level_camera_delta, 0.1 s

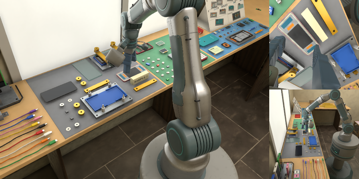R 10 703 888, -2 100 -7, -30 -7 -95, 80. Base. Camera 760, 4 68 73, 100 -6 0

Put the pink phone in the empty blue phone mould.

R515501505496464500500
